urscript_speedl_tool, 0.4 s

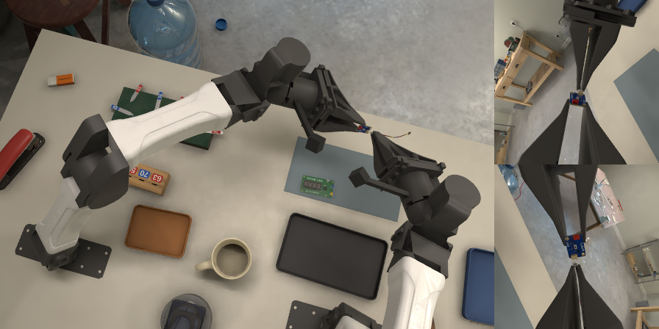R 248 743 243, -10 37 92, 35 -86 38, 4. L 209 731 263, 93 37 -8, -37 85 -38, 17. Camera 943, 1 97 25, 100 -1 0

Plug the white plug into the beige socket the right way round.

speedl(in_tool([0.010, 0.000, -0.003, 0.01, 0.06, 0.04]), a=5) # right
rq_move(255) # right
speedl(in_tool([0.000, 0.000, 0.000, 0.00, 0.00, 0.00]), a=5) # left
rq_move(232) # left
